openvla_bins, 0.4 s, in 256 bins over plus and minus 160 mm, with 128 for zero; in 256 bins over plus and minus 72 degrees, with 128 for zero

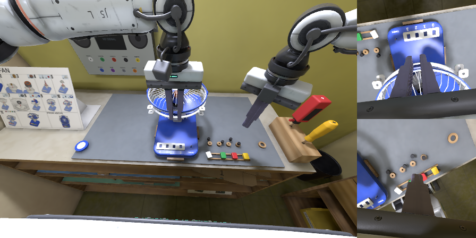R 233 13 402, 0 65 76, 75 50 -43, 0. L -10 -12 390, 0 65 76, -100 -3 3, 15. Camera 489, 0 -65 -76

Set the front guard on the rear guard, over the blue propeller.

128 128 128 128 128 128 0 127 137 138 128 128 128 0
